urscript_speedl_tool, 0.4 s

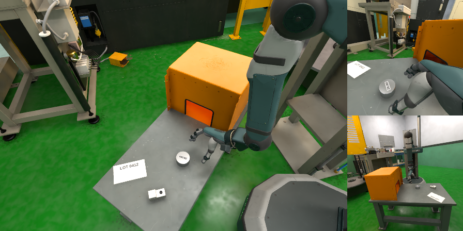R 71 647 377, -53 82 -20, -35 0 94, 86, tips 15 -4 124, 21 97 125, 4 97 125. Camera 722, -3 76 65, 100 4 0

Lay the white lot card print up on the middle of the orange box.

speedl(in_tool([0.030, 0.012, 0.023, 0.05, 0.01, -0.02]), a=5)
rq_move(27)
set_thumb([0.000, 0.000, 0.000])
set_index([0.000, 0.000, 0.000])
set_middle([0.000, 0.000, 0.000])
